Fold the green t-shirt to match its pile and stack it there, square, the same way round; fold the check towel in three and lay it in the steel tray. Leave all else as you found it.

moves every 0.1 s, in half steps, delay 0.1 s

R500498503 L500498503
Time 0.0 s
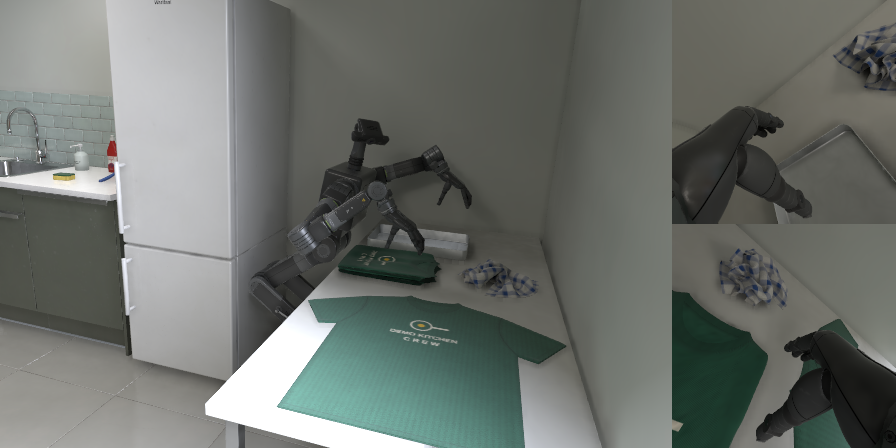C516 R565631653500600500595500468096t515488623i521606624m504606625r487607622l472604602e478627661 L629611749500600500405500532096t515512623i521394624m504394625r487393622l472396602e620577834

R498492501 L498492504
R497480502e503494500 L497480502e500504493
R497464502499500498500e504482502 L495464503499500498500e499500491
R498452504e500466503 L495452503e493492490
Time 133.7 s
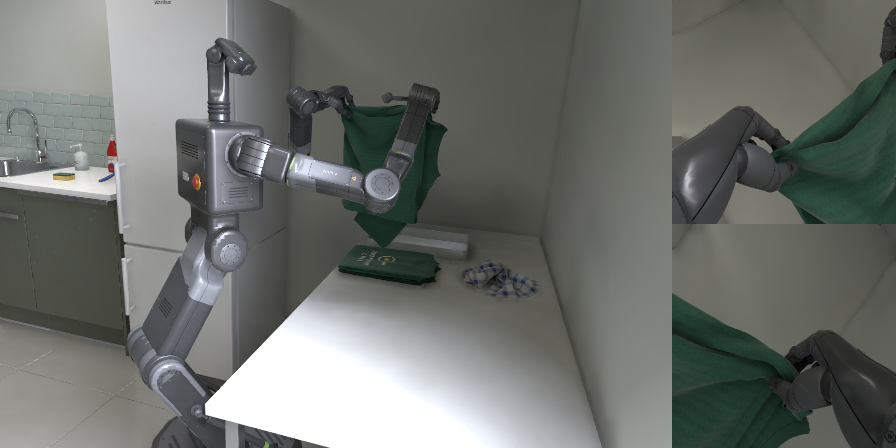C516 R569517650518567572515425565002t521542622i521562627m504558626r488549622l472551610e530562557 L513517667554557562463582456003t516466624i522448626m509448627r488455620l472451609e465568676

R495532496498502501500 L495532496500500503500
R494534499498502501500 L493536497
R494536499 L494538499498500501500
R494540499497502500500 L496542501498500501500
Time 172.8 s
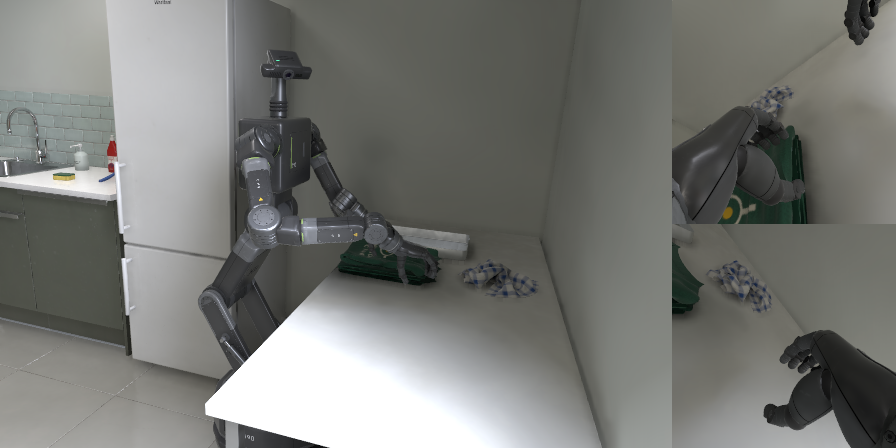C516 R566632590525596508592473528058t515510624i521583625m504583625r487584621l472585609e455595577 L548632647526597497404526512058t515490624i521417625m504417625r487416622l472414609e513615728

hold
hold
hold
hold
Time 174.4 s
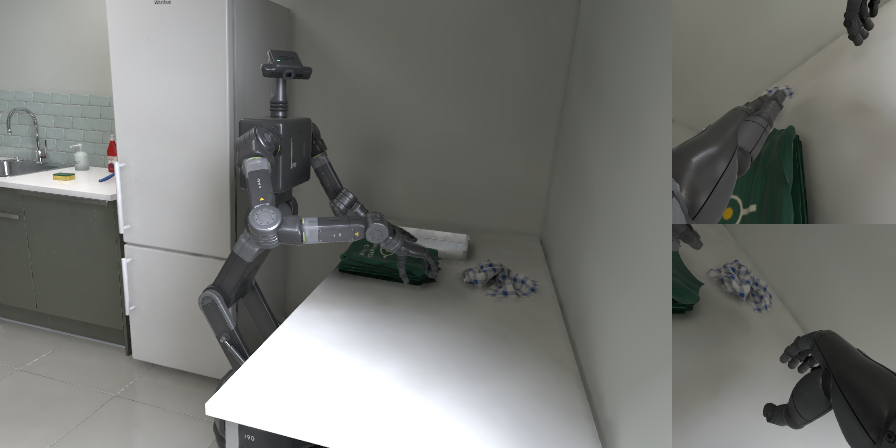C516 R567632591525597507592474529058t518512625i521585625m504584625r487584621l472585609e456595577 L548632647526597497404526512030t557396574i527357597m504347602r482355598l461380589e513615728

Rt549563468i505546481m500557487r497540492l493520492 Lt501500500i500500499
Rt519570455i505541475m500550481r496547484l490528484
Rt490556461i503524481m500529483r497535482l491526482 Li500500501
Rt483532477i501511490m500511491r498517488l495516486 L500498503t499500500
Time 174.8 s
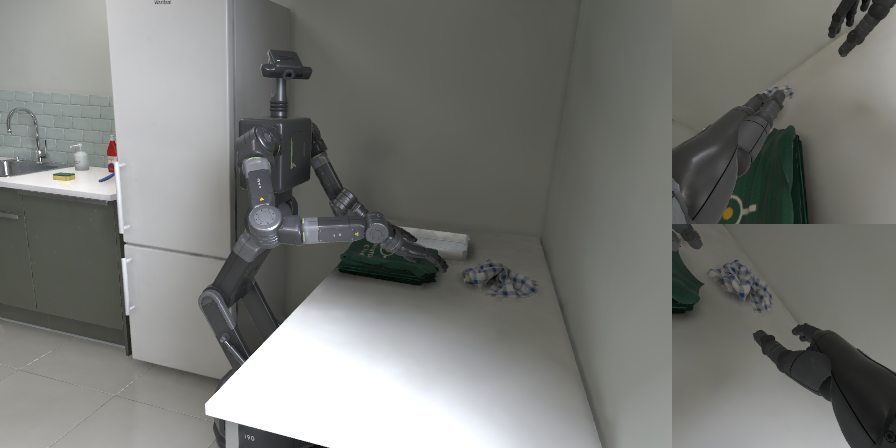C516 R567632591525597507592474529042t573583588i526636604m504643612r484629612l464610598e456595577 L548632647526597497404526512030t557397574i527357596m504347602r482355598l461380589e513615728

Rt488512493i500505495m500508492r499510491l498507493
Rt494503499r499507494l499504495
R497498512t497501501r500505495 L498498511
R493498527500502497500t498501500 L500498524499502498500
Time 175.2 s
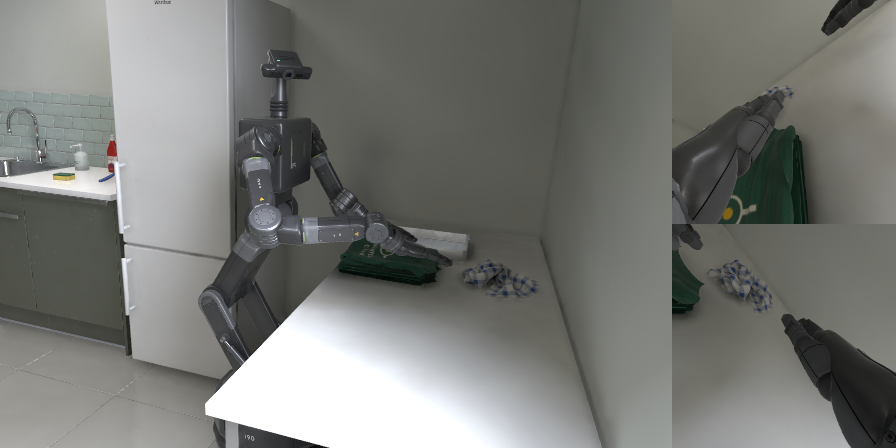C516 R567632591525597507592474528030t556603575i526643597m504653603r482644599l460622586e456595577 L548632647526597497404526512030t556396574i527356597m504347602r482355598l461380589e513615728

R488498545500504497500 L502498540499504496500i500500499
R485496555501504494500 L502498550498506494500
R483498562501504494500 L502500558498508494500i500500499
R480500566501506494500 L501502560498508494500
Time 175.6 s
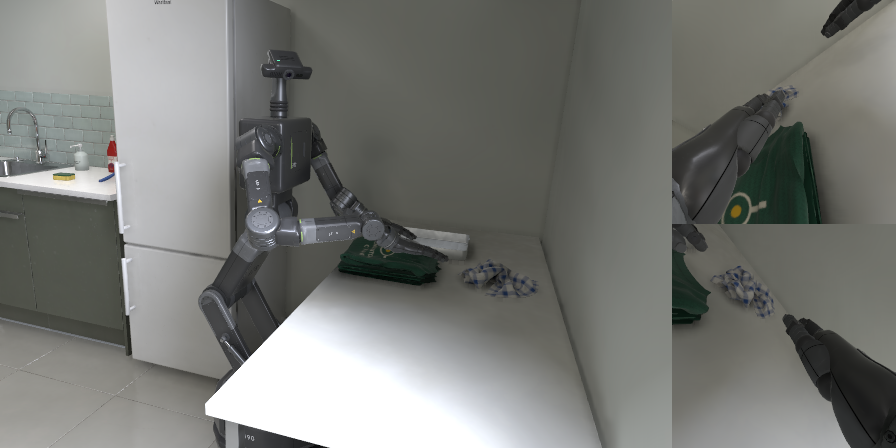C516 R565632599527596507592472526030t556604575i526644597m504653602r483645598l460623585e453597578 L549632655528596495405529515030t556396574i527357597m504347602r482355598l461380589e513616735

R481502570501506494500t501500500 L502502565498508494500e506500577
R482502574501506492500 L502504568498508494500e505496583
R480504578501506492500t501500500 L502504572498508494500i500500501e503494586
R478506582501508492500t499500500 L502506572498508494500e496492591
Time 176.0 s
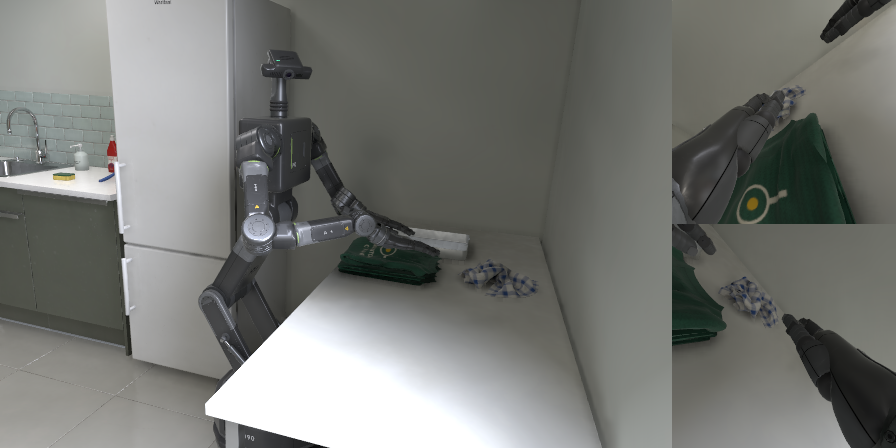C516 R561633613532594507592467522030t557603574i526644597m504653602r483645598l460623585e450602583 L550633667532594492408533520030t556396574i527357596m504347602r482355598l461380589e514616751

R477508585503508493500 L502508575499510491500e494486595
R479508584501508492500 L502508575499510491500e491478597
R480510586500508493500 L503512576499510491500e488472600
R480510586501508492500 L502512575497510492500e485466599
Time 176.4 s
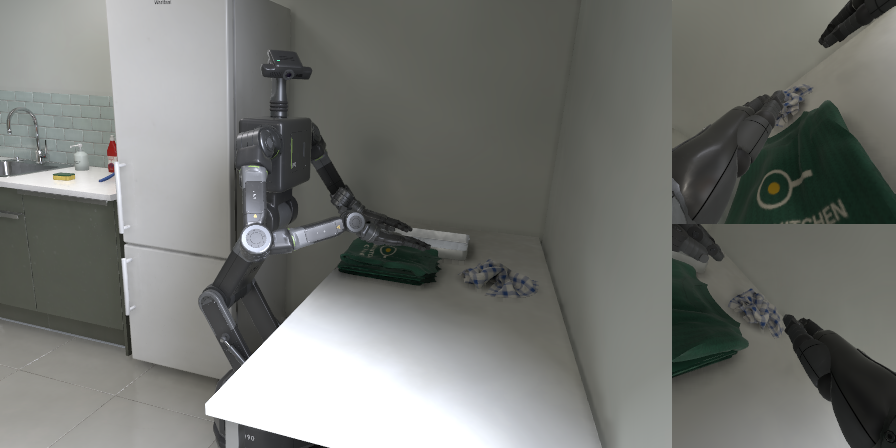C516 R557635629538592506591462517030t555604574i526644597m504653602r483645598l460623585e446612593 L550634681537592489411538525030t556396574i527357597m504347602r482355598l461380589e513614769

R482512584501508492500 L501514573497510492500e483462596
R480514583501508492500 L502516572497510492500e482456592
R480514583501508492500 L501518570499510491500
R482518582501508492500 L500520569498510494500
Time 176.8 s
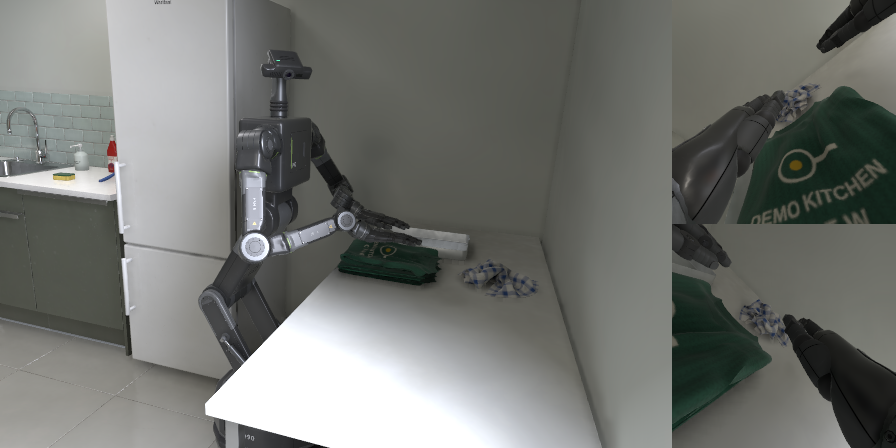C516 R554637646543590505590457511030t556604574i526644597m504653602r483645598l460623585e441622609 L551637696541590485415544530030t556396574i527357597m504347602r482355598l461380589e510606788

R482524584501508494500 L500526569498510494500
R481532587499506496500e479516574 L501536570498510494500
R482538582499506496500e488508545 L499544564498508494500
R486544569501506494500e493504527 L500548552498508497500l499498497
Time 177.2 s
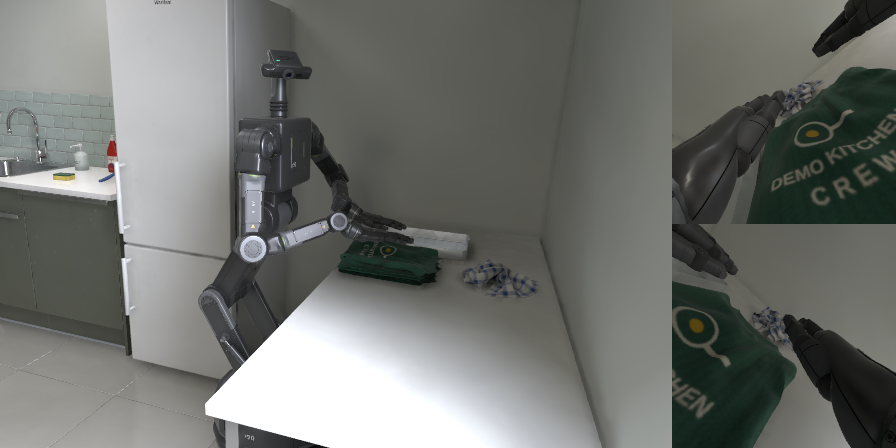C516 R551641661546589503588453506030t556604574i526644597m504653602r483645598l460623585e436627627 L551642708544588481419548535030t556396574i527357597m504347602r482355598l461380589e505596803

R490548551501506494500e495504521 L500550534499506498500
R495550531e498502511 L501550519499504498500
R498550514500502497500e498500504 L499548506499502498500
R500552503e496500508 L500546500
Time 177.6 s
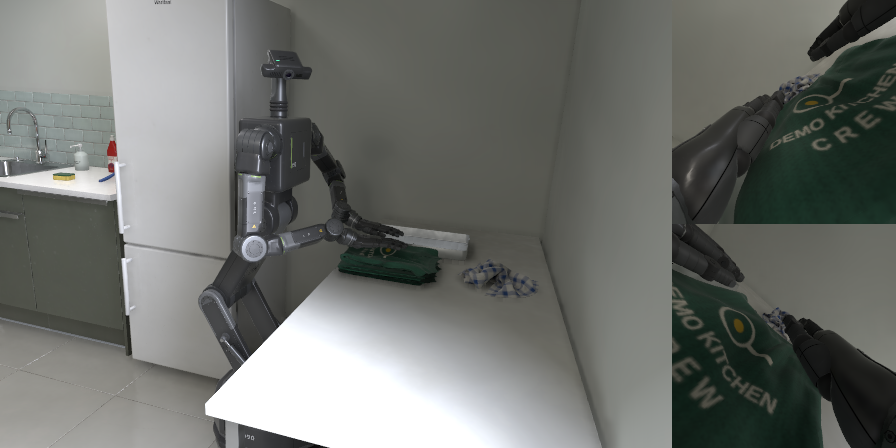C516 R549652672550587501587450503030t556604574i526644597m504653602r483645598l460623585e435628632 L551653716545587477422550538030t556396574i527357597m504347602r482355598l461380589e501592809

R499552498e494500512 L500544497
R500548497e494502516 L500540497
R500536497e497502512 L500530497
L502516499
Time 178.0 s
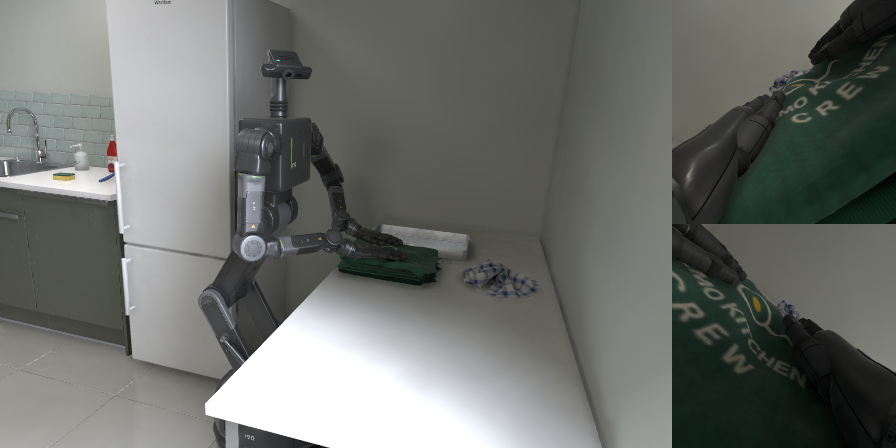C516 R548661673550586502586450503030t556604574i526644597m504653602r483645598l460623585e434628634 L551662716545586477422550538030t556396574i527357597m504347602r482355598l461380589e500596806

hold
L500500497t500499500
hold
hold
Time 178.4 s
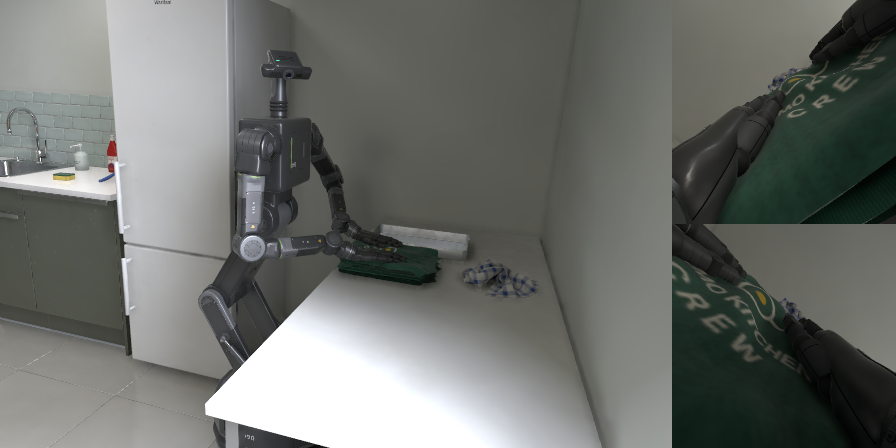C516 R548663673550586501586450503030t556604574i526644597m504653602r483645598l460623585e433628634 L551663716545587477422550538029t556396574i527357597m504347602r482355598l461380589e499597806

Lt497499500
R502500496 L502500496t495498500
R504500495 L504502495
Lt501500500
R504500495 Lt501500500
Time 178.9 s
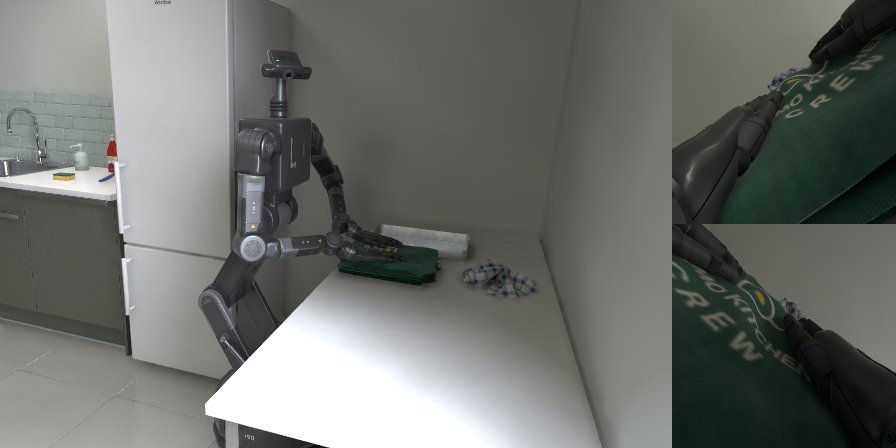C516 R549663672550586501586450503030t556604574i526644597m504653602r483645598l460623585e434628634 L551663716545587477422550538028t553395574i527357597m504347602r482355598l461380589e499598805

hold
hold
Lt502501501
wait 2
Lt498500500
hold
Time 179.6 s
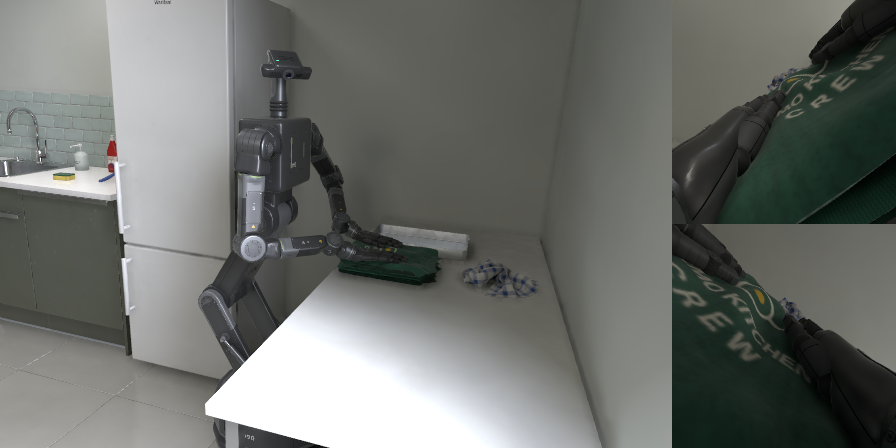C516 R549663672550586501586450503030t556604574i526644597m504653602r483645598l460623585e434628634 L551663716545587477422550538030t557396575i527357597m504347602r482355598l460380588e499598805

R500504500 L500504497t496499500
R500508500500502503500 L500506497t499500500
R500512497 L500510497501500502500t495498500
R502514496 L502512499t499501500
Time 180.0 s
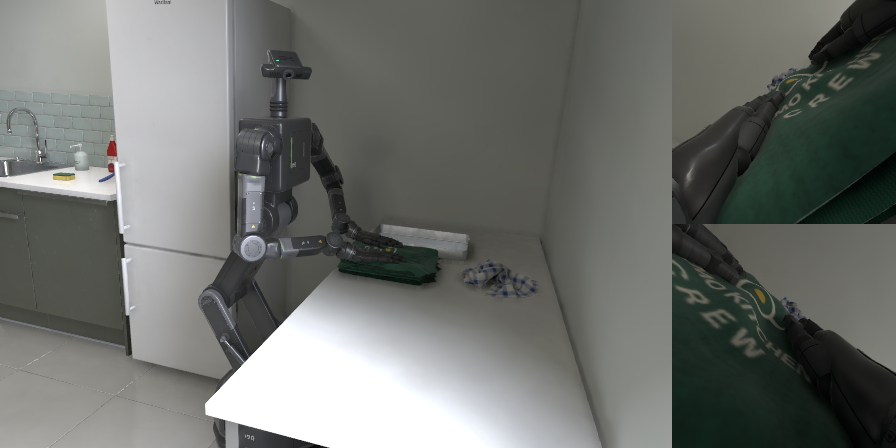C516 R549664672550587501587450503030t556604574i526644597m504653602r483645598l460623585e434628635 L551664716545586477422550538029t554396574i527357597m504347602r482355598l460380588e499598805

R500514497501500502500 L502514499504500502500t503502500
R502512499 L502514499
Lt504502500
R502506499 L502508499500500500500t503501501
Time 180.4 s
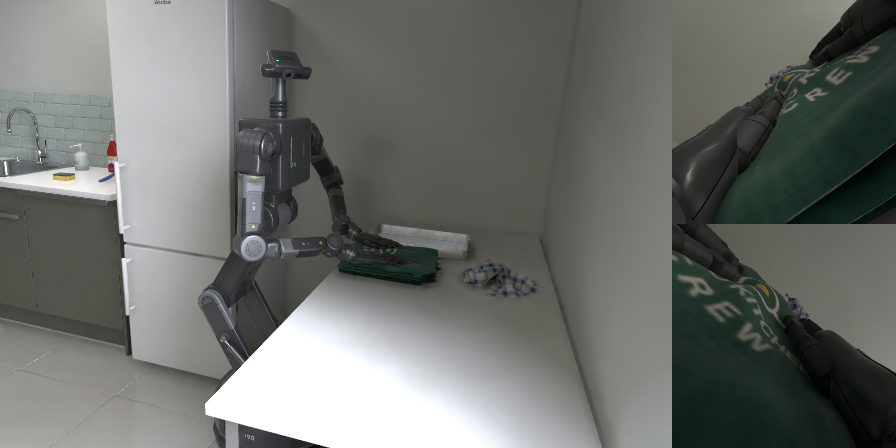C516 R549666672549587501587451502030t556604574i526644597m504653602r483645598l460623585e434628635 L551665716544587478422549539030t554396574i527357597m504347602r482355598l460379588e499599804

Rt500501500
Rr499500500
Lt501500501i500500499
Rt501500500
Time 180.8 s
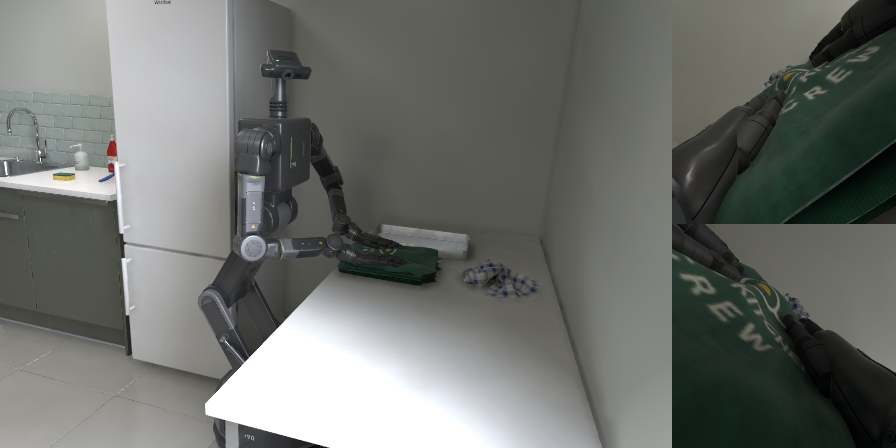C516 R549666672549587501587451502030t556604574i526644597m504653602r482645597l460623585e434628635 L551666716543587478422549539030t556397574i527356597m504347602r482355597l460379588e499599804

Rt501500500 L502506499t500500501l500498497
R502500496 L502500499
R502486496t498500500 L502486499503500500500t499500501i500500501
R502474496498500501500 L503472500t500501501
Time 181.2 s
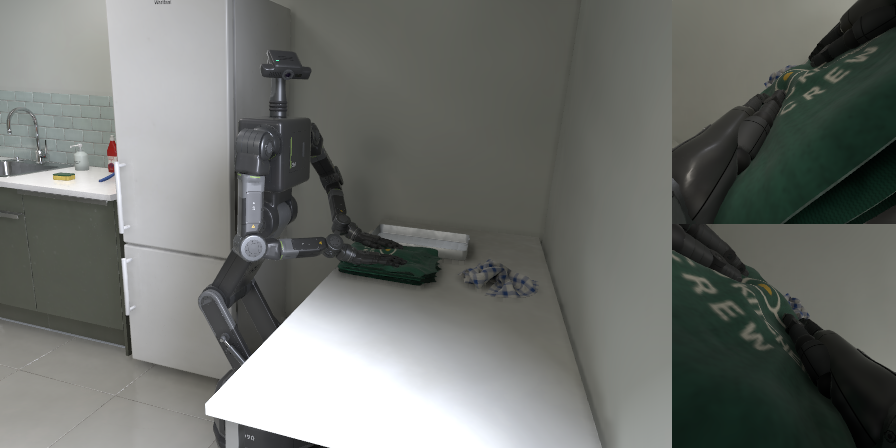C516 R549666672549587501587451502030t557604574i526644597m504654602r482645597l460623585e434628635 L551665715543587478422549539030t557396574i527356596m504347602r482355597l461379588e499599804

R502462499 L504460499e514476512
R502456499500500503500r501500500 L503452498501500502500t499500500e515474514
R500452497 L502450496502500503500e515474514
R504450495501500504500 L507450495502498506500t499499499
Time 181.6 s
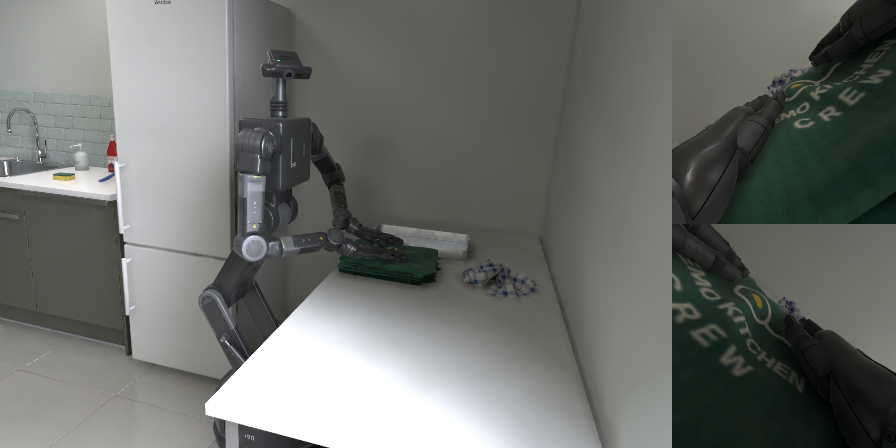C516 R549660672548588501588452502030t555604574i526644597m504654602r482645597l460623585e435628633 L552659716543588479421548539030t556397575i527356597m504347602r482355597l461379588e502595806

R509450491500500507500 L519448492503498508500
R518450484500502510500 L533448488505496511500
R526452474499502513500e552494473 L550448484507496513500
R536452464500502514500e567488460 L562452480507496513500
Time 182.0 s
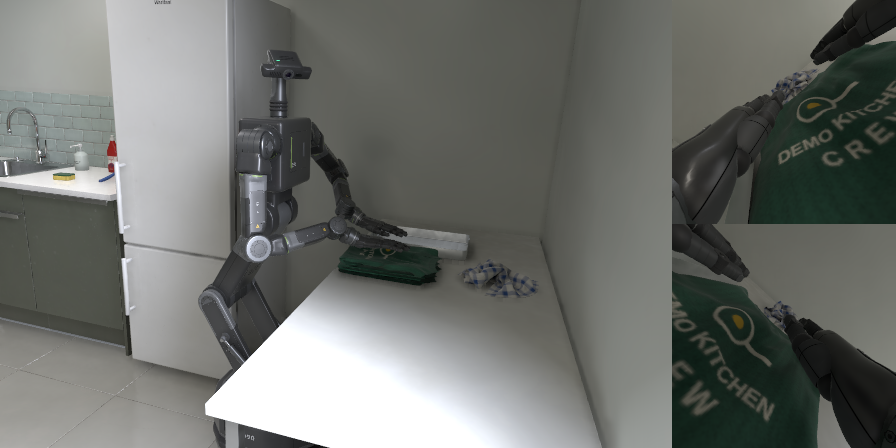C516 R550650671544590500590456502030t555604574i526644597m504654602r483645597l460623585e440627630 L554649715538590481418543539030t555396574i527356597m504347602r482355598l461379588e505591808

R543454457500502514500e578478444 L570454477507496513500
R545456453500504514500e578476451 L570458474505496514500
R546460450500504514500 L567460474505496514500
R543464454500504514500 L563466477505494511500
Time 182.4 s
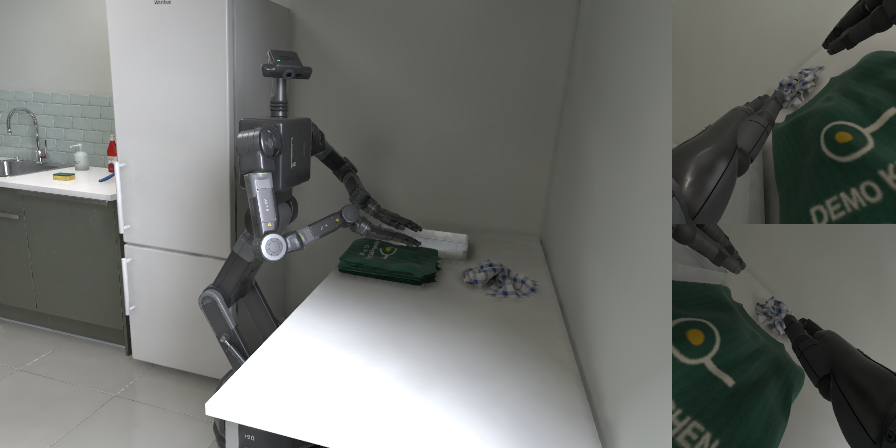C516 R557641663535594500594465500030t555604574i526644597m504654602r483645597l460623585e454624621 L567640711531594486414534538029t555396574i527356597m504347602r482355597l461379588e515588803

R542466455501502512500 L561466479504494509500
R540468457500502510500 L561470476503494508500
R539470455500504510500 L560472474503496508500e544488461
R540472457501504509500 L560474474503496508500
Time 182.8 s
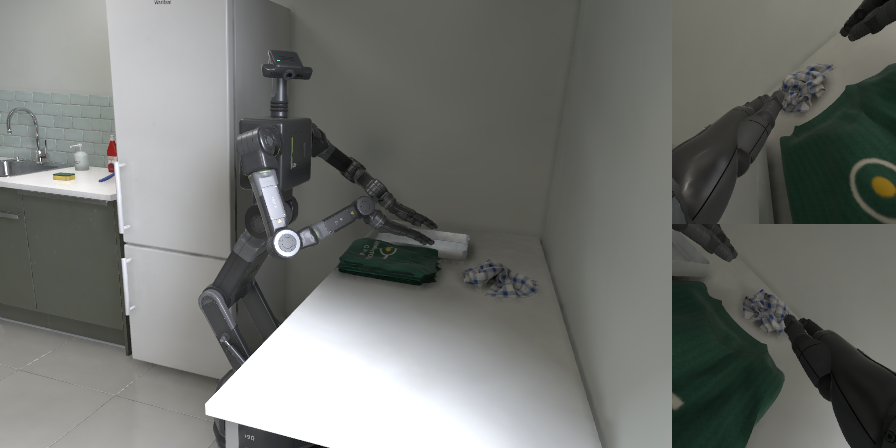C516 R566635655526596499596474498030t555604574i526644597m504654602r483645597l460623585e465620616 L579634707524597490410526536029t555396574i527356597m504347602r482355597l461379588e524587796

R539474458501502509500 L560476474503496508500
R537478459500502507500 L557480477503496508500
R535480460500502507500 L553480477502496506500
R532482462500504507500 L549484480502496506500
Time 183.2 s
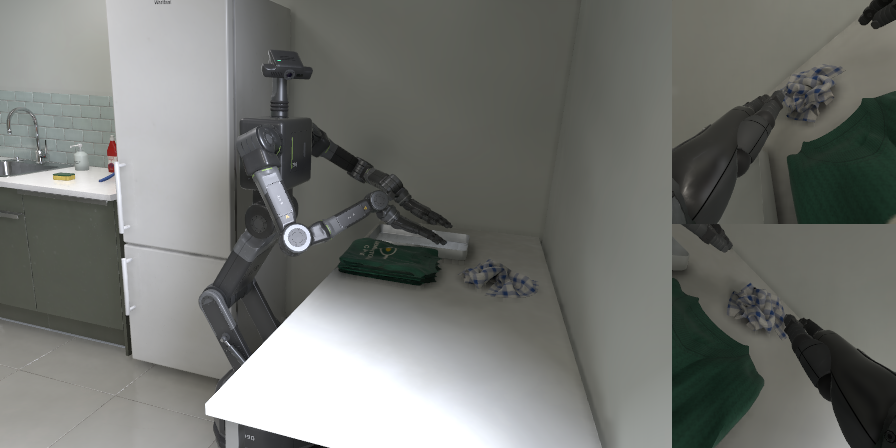C516 R574630646520598499598480496030t555604574i526644597m504654602r483645597l460623585e474615614 L591630702518598493408520534029t555396574i527356597m504347602r482355598l461379588e532585788

R530484466499502506500 L546486479503496505500
R527488469499502506500 L543490481502496503500
R525492473501502504500 L537492483502498503500
R517492478 L528494487
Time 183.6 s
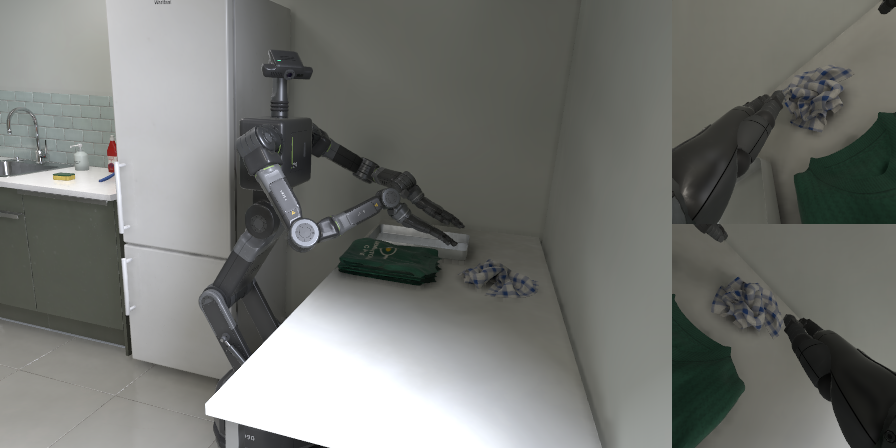C516 R580628639515599499599485495030t555604574i526644597m504654602r483645597l460623585e480610612 L601628698514599495406515532029t555396574i527356597m504347602r482355597l461379588e537584780

R507494490
R499496496500500500500
R497498500
L497498500
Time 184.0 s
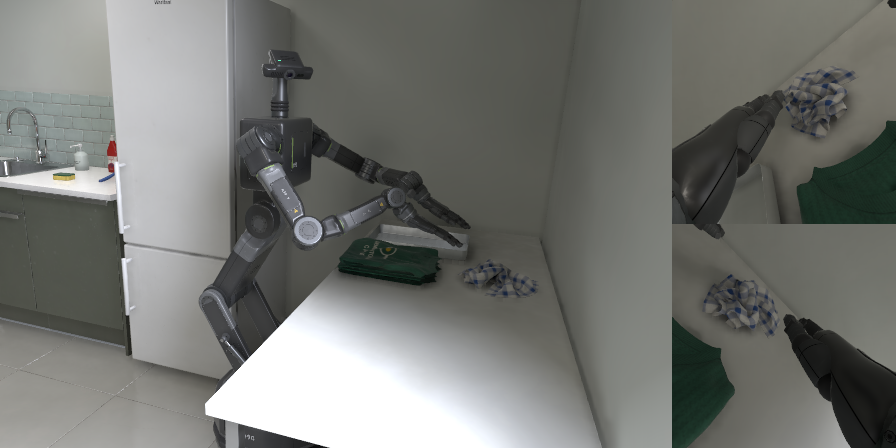C516 R583627637514599499599486494030t555604574i526644597m504654602r483645597l460623585e482609612 L605628696513599496406514532029t555396574i527356597m504347602r482355597l461379588e539584777

hold
hold
R497498500
R496498501 L494496499
hold
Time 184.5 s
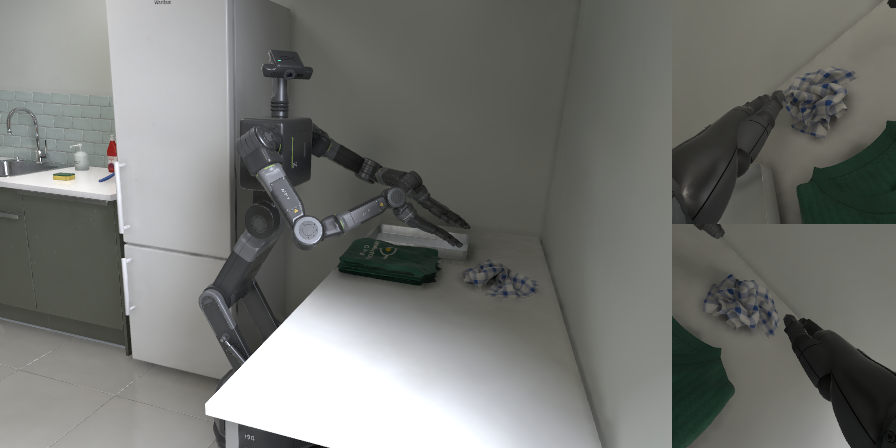C516 R582627637514599499599486494030t555604574i526644597m504654602r483645597l460623585e482609612 L605628696513599496406514532029t555396574i527356597m504347602r482355597l461379587e538584777

R496498501
Ll499498497
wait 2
Lt509506503i499504504m500502501l500498498
Lt522530518i497515514m500512510r501505505
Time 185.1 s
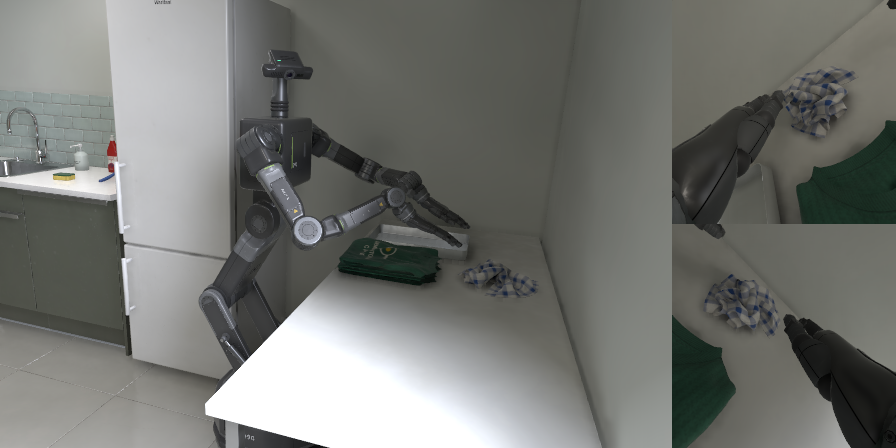C516 R582627637514599499599486494030t555604574i526644597m504654602r483645597l460623585e482609612 L605628696513599496406514532030t556396574i527356597m504347602r482355597l460379587e538584777

Lt516560537i495527522m500528519r502513512l503503503
Lt485584545i496528520m500531518r504529520l507511511
Lt446587533m500529513l509513512
Lt447556516i499514507m500519506l508514511
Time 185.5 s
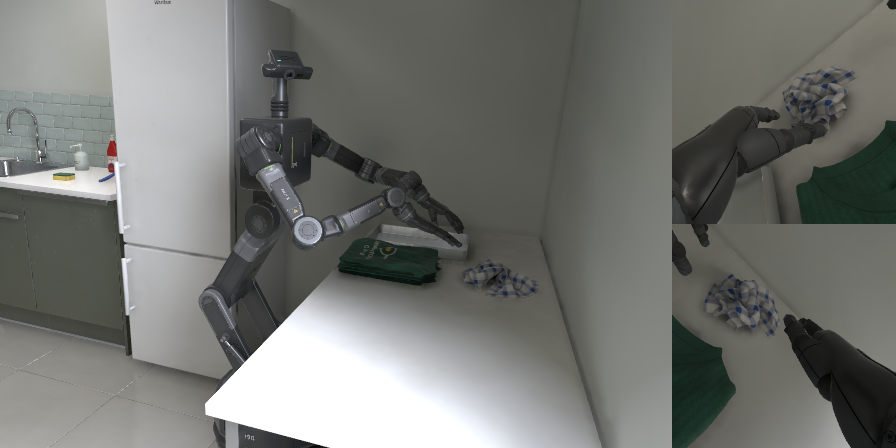C516 R582627637514599499599486494030t555604574i526644597m504654602r483645597l460623585e482609612 L605627696513599496406514532070t566465617i522384620m504377622r485376614l465384593e538584777

Lt467533500i499507503m500513502r502513505
Lt488514497
Lt492507498
Rt501500501i500499501 Lr500502501l502502501
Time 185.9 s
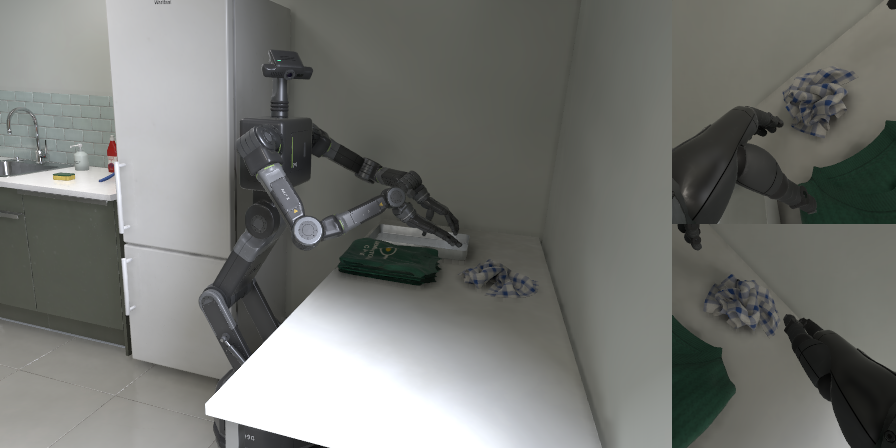C516 R582627637514599499599486494030t555604574i526644597m504654602r483645597l460623585e482609612 L605627696513599496406514532096t520511624i521394624m504393625r488392621l471396602e538584777

Rt514489507i499493507m500496503r500499501
Rt523462524i497483516m500484513r501492508l501498503
Rt509432541i496475521m500467520r503480516l504494508
Rt471412544i496475518m500468516r504476518l508487513
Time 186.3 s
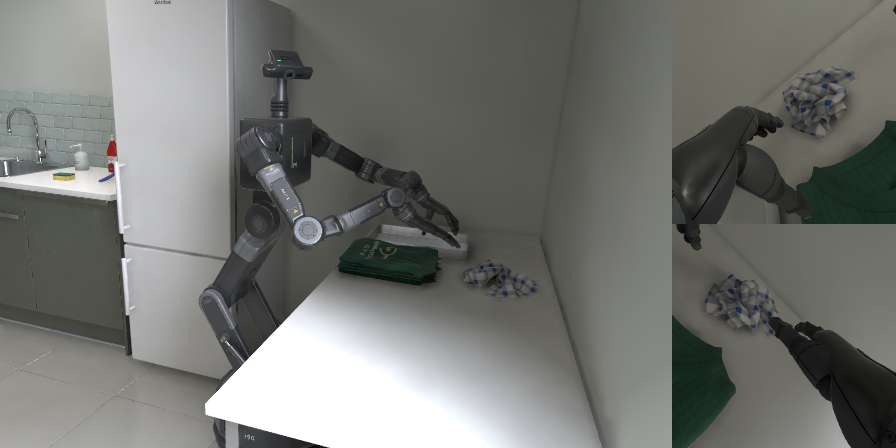C516 R582627637514599499599486494035t569592582i525636604m504648607r483643600l460623585e482609612 L605627696513599496406514532096t515512623i521394624m504394625r488393622l473398603e538584777

Rt441418527m500470510r503476514l510486513
Rt448449509i499486506r502483508l507491508
Rt471474498r501487505l503496503
Rt489491497l502496503
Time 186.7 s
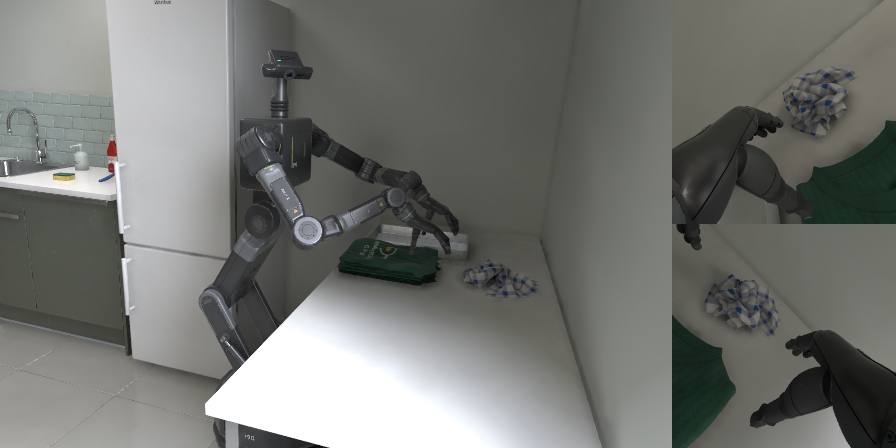C516 R582627637514599499599486494096t522494625i521607624m504608625r487612620l471607600e482609612 L605627696513599496406514532096t515512623i521394624m504394625r488393622l473398603e538584777

Rm500499500 B502500499
B510499497
B522498492
B536496488
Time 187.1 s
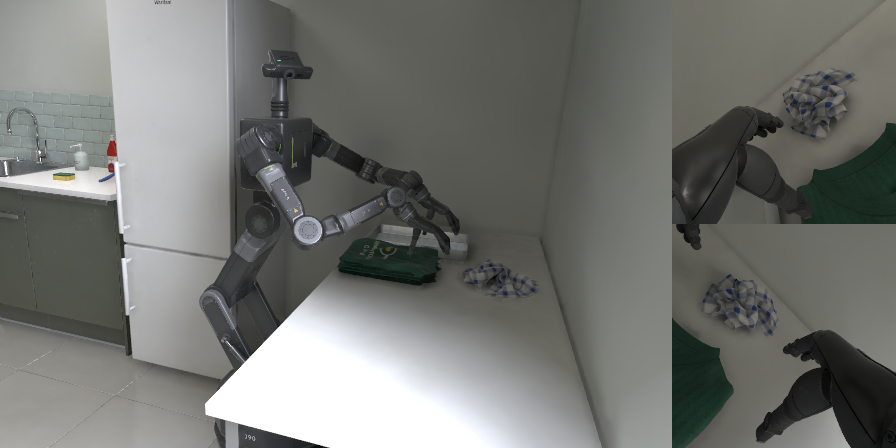C516 R583627636514599499599486493096t515488623i521602626m504606625r487607622l472604602e483609611 L606627695514599495406515532096t515512623i521394624m504394625r488393622l473398603e540584776

B546495484
B550495483
B548495483
B542496485
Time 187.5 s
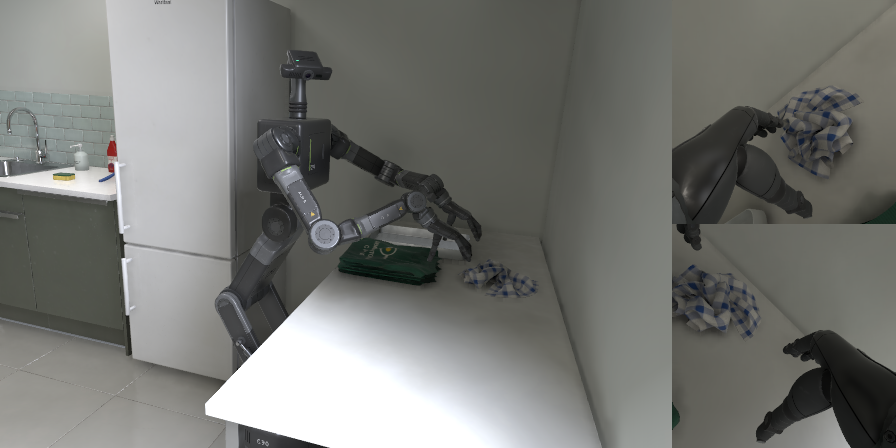C516 R599628621513599499598486489096t515488623i521602626m504606625r487607622l472604602e495609603 L624628679513599495408514537096t515512623i521394624m504394625r488393622l473398603e559584765

B532497489
B517499494
hold
hold
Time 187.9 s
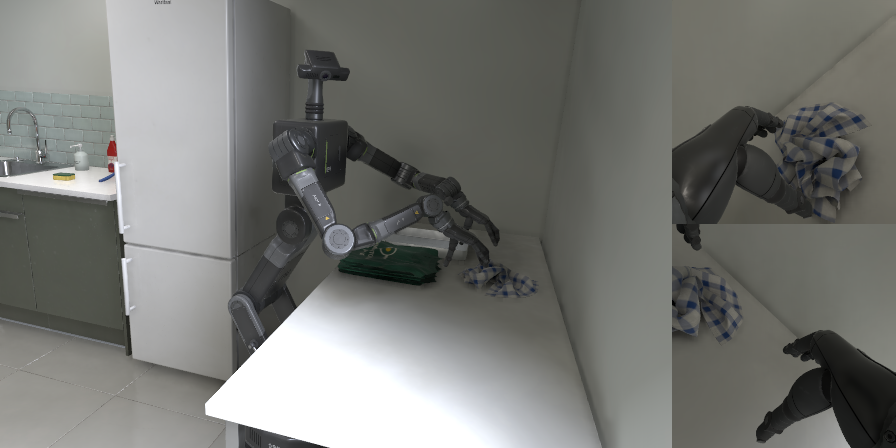C516 R608628612513599498598486486096t515488623i521602626m504606625r487607622l472604602e504609596 L635628670513599495409514539096t515512623i521394624m504394625r488393622l473398603e574584757

hold
hold
hold
hold
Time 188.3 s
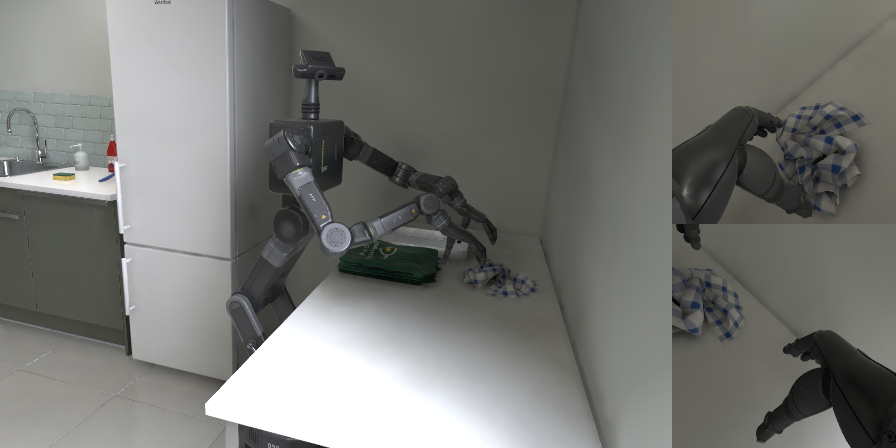C516 R606627614514599498598486486096t515488623i521602626m504606625r487607622l472604602e504609596 L633627671513599494409514539096t515512623i521394624m504394625r488393622l473398603e574584757

hold
hold
hold
hold
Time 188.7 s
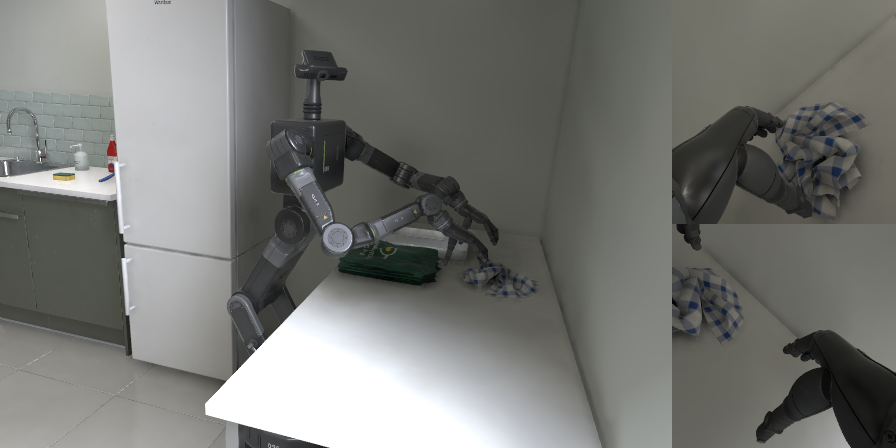C516 R607627613514599498598486486096t515488623i521602626m504606625r487607622l472604602e505609596 L634627671513599495409514539096t515512623i521394624m504394625r488393622l473398603e574584756

hold
hold
hold
R497496500e504506499 L497496500e503506500
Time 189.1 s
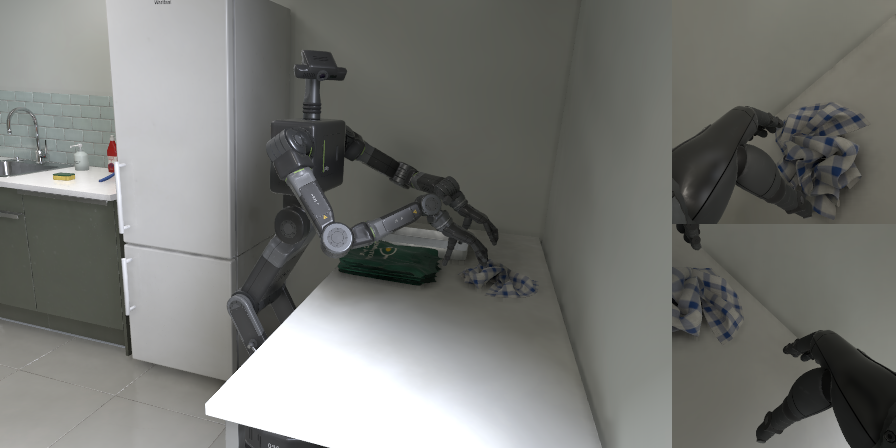C516 R607627613514599498598486486096t515488623i521602626m504606625r487607622l472604602e505609596 L634628671513599495409514539096t515512623i521394624m504394625r488393622l473398603e574584756

Re506512498 Le503510500
R497496500e509516496 Le506514501
Re510516497 L497494500e506514501
Re512520496 Le507516500
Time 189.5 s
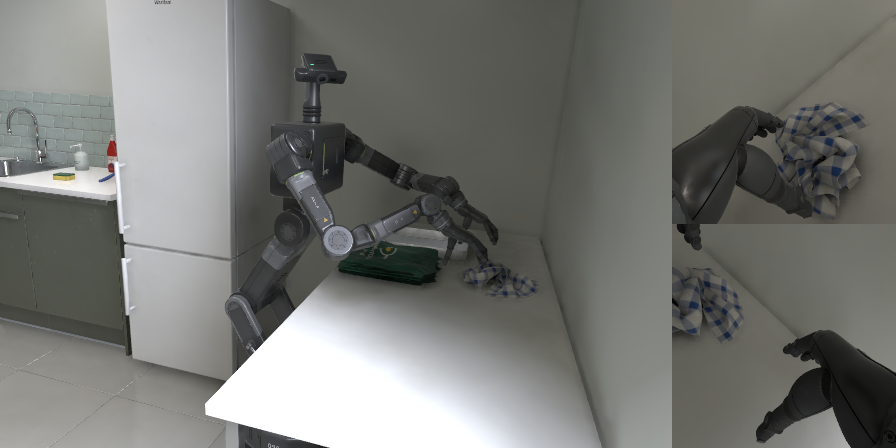C516 R607627613514599498598486486096t515488623i521602626m504606625r487607622l472604602e505611596 L634627671513599494409514539096t515512623i521394624m504394625r488393622l473398603e575585757

Re514522495 Le508520501
R497496500e515526494 Le510522500
Re518528494 Le510526500
Re521530495 L500494500e512528499
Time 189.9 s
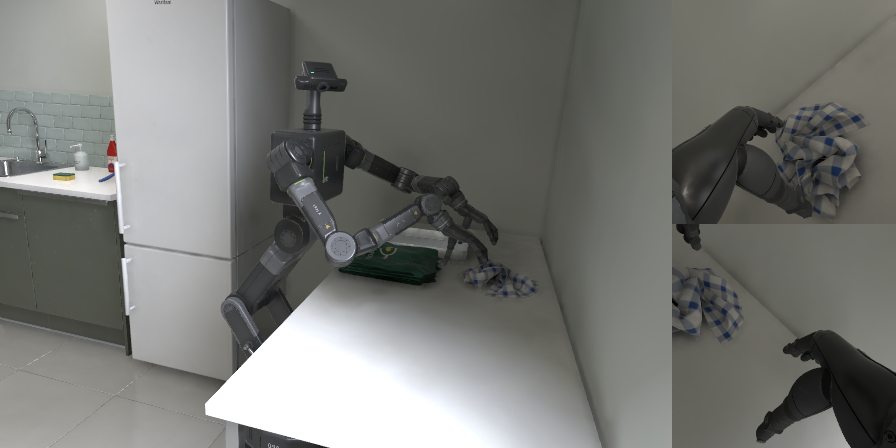C516 R607627613514599498598486486096t515488623i521602626m504606625r487607622l472604602e508615595 L633627671513599495409514539096t515512623i521394624m504394625r488393622l473398603e576589757

Re523532494 Le513528501
Re524532495 Le514530500
Re525532494 L497496500e514530500
Re525532494 Le515532497
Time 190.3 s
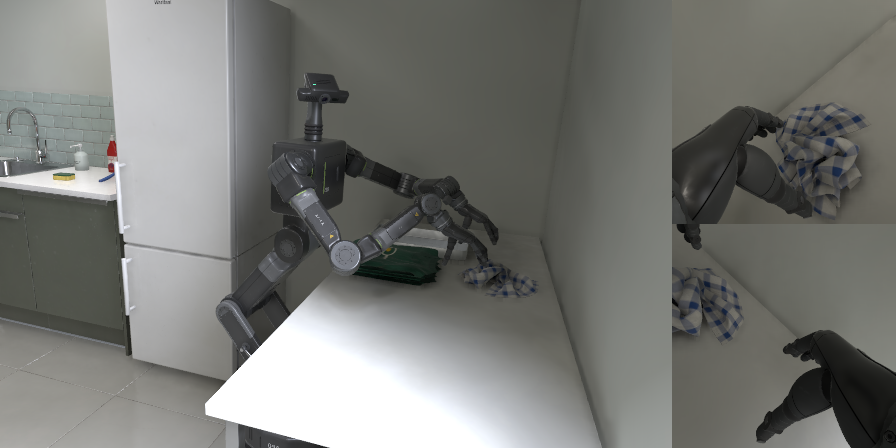C516 R607627613514599498598486486096t515488623i521602626m504606625r487607622l472604602e512621594 L634627671513599495409514539096t515512623i521394624m504394625r488393622l473398603e578595757

Ri500504499e527530493 Le515530497
Re528530495 Le515530497
Re528530495 Le517530496
Re529530496 Le517530496
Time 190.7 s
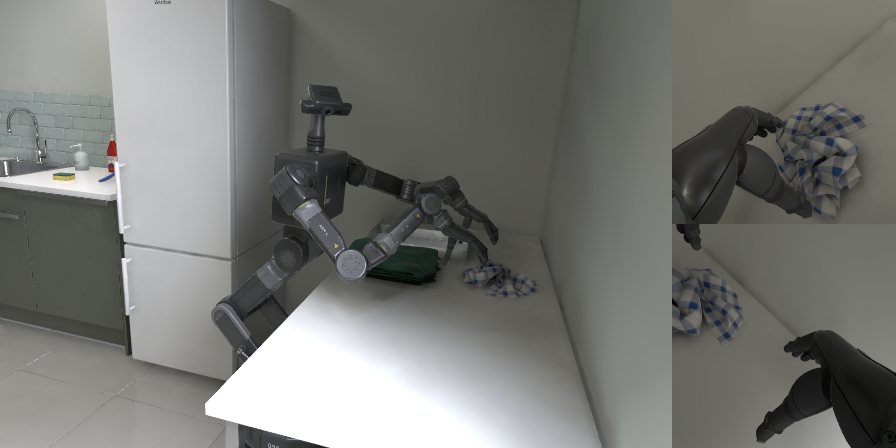C516 R607627613514599498598486486096t515488623i521605624m504606625r487607622l472604602e517628592 L634627671513599494409514539096t515512623i521394624m504394625r488393622l473398603e581601757

Re529528496 Le517530496
Re531526495 L497498500e518530494
Re533528494 Le520530493
Re531526495 L497498500e518528494
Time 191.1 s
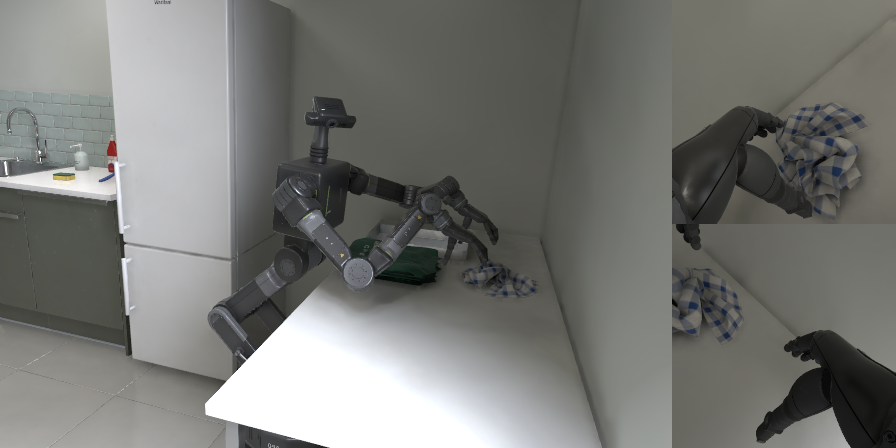C516 R607627613514599498598486486096t515488623i521606624m504606625r487607622l472604602e522633591 L634627671513599494409514539096t515512623i521394624m504394625r488393622l473398603e585607756

Re527522496 Le515524494
R497498500e522516497 L497498500e513520493
Re518514497 Le511518495
R497500500 L497500500
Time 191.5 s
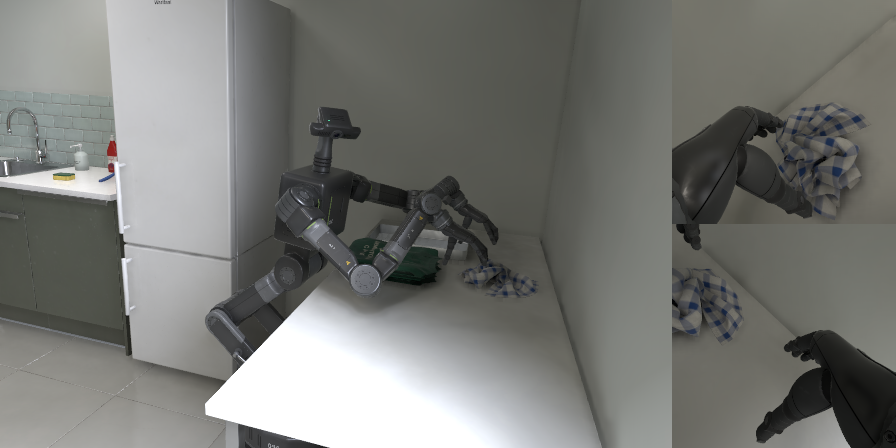C516 R607627613514599498598486486096t515488623i521606624m504606625r487607622l472604602e528638590 L634627671513599495409514539096t515512623i521394624m504394625r488393622l473398603e588612755

R499500498e510508500 Le507510495
Re507506500 L497500500
hold
L499498498
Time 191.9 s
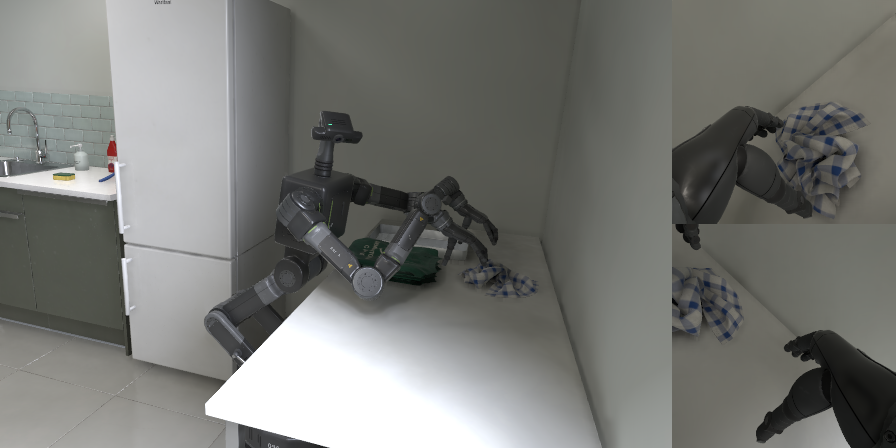C516 R607627613514599498598486486096t515488623i521606624m504606625r487607622l472604602e530640590 L633628671513599495409514539096t515512623i521394624m504394625r488393622l473398603e589614754

hold
hold
hold
R500500500t500504502i500497501m500499500r500499500 L502500499t500497501i500501500m500501500l499502501
R507500507500504500500t500510502i500491501m500494500r500494500l500496502e507490495 L512498499t500489501i500506501m500506500r500506500l500522506
